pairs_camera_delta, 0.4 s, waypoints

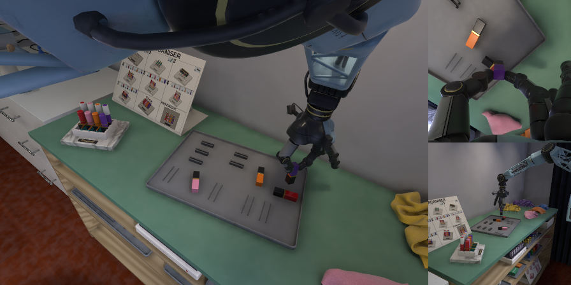R 239 67 664, -6 76 64, 95 -15 26, 15, tips 0 -22 176, 30 114 165, 0 17 178, -30 113 167. Camera 581, 8 -76 -65

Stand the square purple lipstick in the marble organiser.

position x=-94 y=-40 z=+4 rotation rx=+0.2 ry=-0.4 rz=+0.0 grip=-15 thumb thumb_x=+0 thumb_y=+8 thumb_z=-3 index index_x=+0 index_y=-12 index_z=+8 middle middle_x=+0 middle_y=-14 middle_z=-5 ring ring_x=+0 ring_y=-12 ring_z=+7
